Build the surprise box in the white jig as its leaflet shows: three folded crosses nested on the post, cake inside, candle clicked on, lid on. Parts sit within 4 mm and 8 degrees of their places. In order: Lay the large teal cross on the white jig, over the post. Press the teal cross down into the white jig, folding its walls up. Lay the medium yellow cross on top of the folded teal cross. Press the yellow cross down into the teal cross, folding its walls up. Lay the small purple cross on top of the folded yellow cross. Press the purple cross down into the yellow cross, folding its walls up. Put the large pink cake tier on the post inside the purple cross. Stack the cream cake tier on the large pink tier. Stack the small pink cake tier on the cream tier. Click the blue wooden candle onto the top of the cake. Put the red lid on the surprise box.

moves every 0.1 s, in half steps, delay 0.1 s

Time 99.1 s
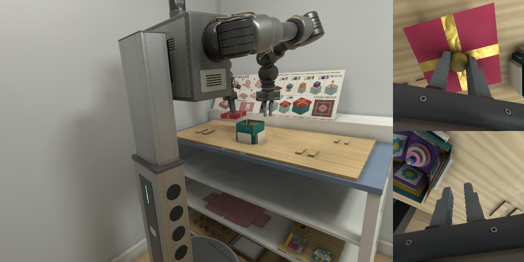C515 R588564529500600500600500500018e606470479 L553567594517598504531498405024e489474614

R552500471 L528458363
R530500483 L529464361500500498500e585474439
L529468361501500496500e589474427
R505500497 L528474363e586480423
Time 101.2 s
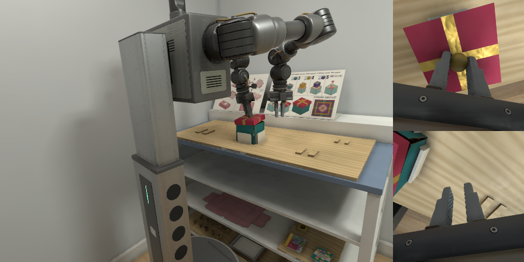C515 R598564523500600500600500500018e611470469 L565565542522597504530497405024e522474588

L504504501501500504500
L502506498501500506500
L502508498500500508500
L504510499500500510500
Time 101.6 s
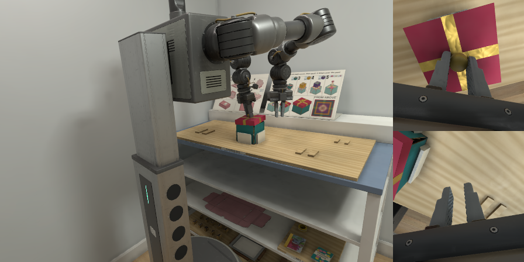C515 R598564523500600500600500500018e611470469 L565566542520598504530498405024e523474586

L502510500500500512500
L500512500
L498514500499500504500
L496518499
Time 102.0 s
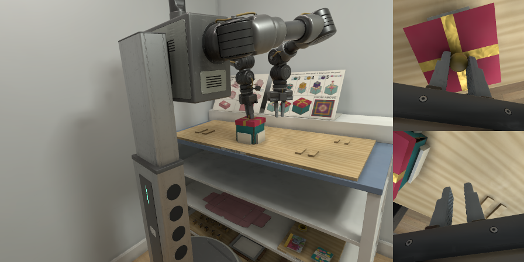C515 R598564523500600500600500500018e611470469 L566568542513599504530500405024e525475584

L498518500
L498516500
L498514500
hold
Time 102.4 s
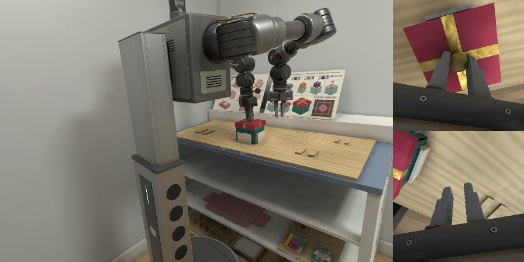C515 R598564523500600500600500500018e611470469 L566571542512599504530500405024e525478584

L498504500
hold
hold
L500500500500500500500
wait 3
L500500500500500500530
hold
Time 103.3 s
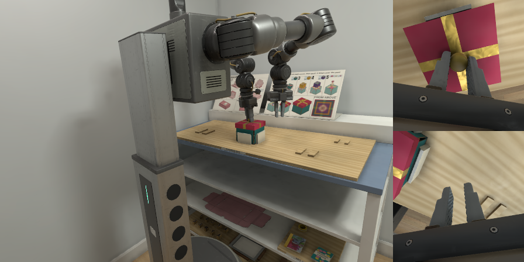C515 R598564523500600500600500500018e611470469 L566572542512599504530500405024e525478584

hold
hold
hold
hold
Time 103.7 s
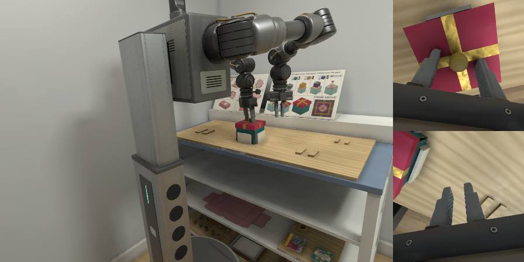C515 R598564523500600500600500500018e611470469 L566572542512599504530500405054e525478583

L498494500
L498480500
L498456500
L500426500e496436497
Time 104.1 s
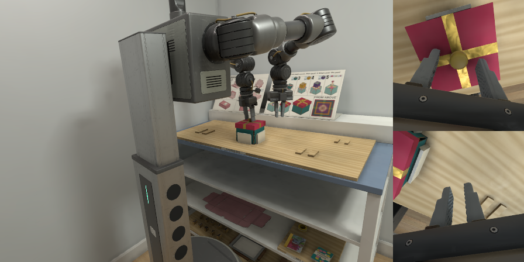C515 R598564523500600500600500500018e611470469 L565569542512599504530500405054e525477584

L500406500e493406493
L500402500e489406492
L498418498e487428495
L500442500e488450498
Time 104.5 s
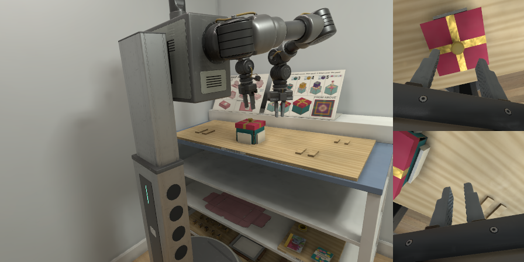C515 R598564523500600500600500500018e611470469 L566552542513599504530500405054e523462583

L500466500e493464495
L500484502
hold
hold
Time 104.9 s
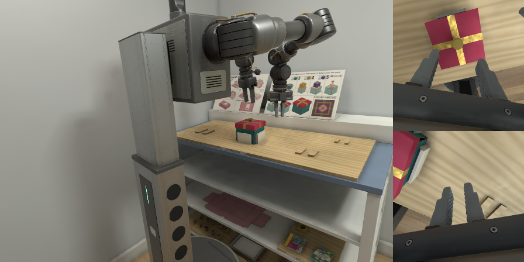C515 R598564523500600500600500500018e611470469 L565546542512599504530500405054e521454583

hold
hold
hold
hold
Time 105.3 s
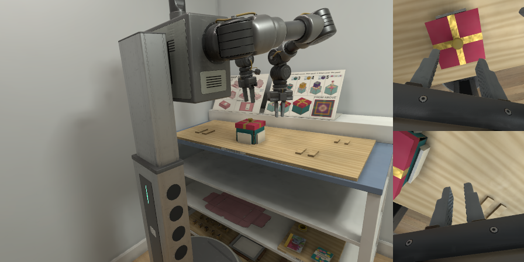C515 R598564523500600500600500500018e611470469 L565546542512599504530500405054e521454583

hold
hold
hold
hold
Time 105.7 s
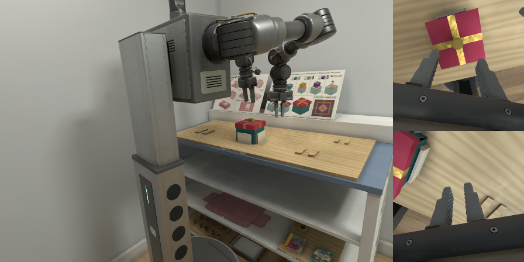C515 R598564523500600500600500500018e611470469 L565546542512599504530500405054e521454583

done
